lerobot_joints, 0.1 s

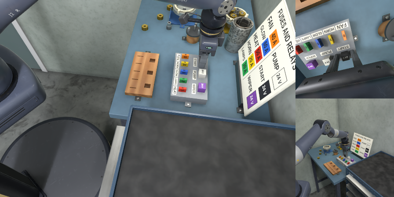R joints 34 75 36 0 68 24, 596 -360 48, 0 0 -100, 84 54 0, 39. Torso joints 494. Base. Camera 86 -571 605, 40 37 -84, 66 -75 -1
{"j1.pos": 33.9, "j2.pos": 75.3, "j3.pos": 36.5, "j4.pos": 0.0, "j5.pos": 68.4, "j6.pos": 23.7, "grip.pos": 35, "t1.pos": 494.4, "forward.pos": 0.0, "left.pos": 0.0, "turn_left.pos": 0.0}

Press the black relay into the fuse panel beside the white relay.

{"j1.pos": 33.9, "j2.pos": 73.9, "j3.pos": 36.8, "j4.pos": 0.0, "j5.pos": 69.4, "j6.pos": 23.7, "grip.pos": 35, "t1.pos": 494.4, "forward.pos": 0.0, "left.pos": 0.0, "turn_left.pos": 0.0}
